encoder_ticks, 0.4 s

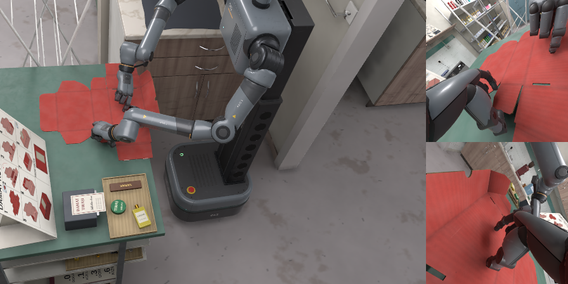R joints 37 43 -67 97 61 -33 -41, 533 -26 20, 32 5 -95, 1 100 5, 41, tips 13 9 124, 27 89 125, 6 44 74, -13 40 65. L joints 25 29 -29 77 58 -47 -31, 632 160 15, 9 -10 -99, -68 72 -13, 29, tips 16 -15 108, 27 -76 109, 6 -44 75, -13 -40 67. Torso joints 800. Base. Camera 784 1263 1580, -31 -52 -79, -95 25 20
2467,2535,1288,3157,2746,1677,1583,41,13,9,124,27,89,125,6,44,74,-13,40,65,2328,2376,1716,2925,2706,1519,1701,29,16,-15,108,27,-76,109,6,-44,75,-13,-40,67,800,0,0,2048

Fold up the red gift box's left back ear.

2467,2526,1279,3130,2761,1682,1565,49,17,2,124,27,92,125,6,44,73,-13,40,66,2336,2360,1715,2991,2635,1476,1828,27,19,-16,108,26,-77,109,6,-44,75,-13,-40,67,799,0,0,2048
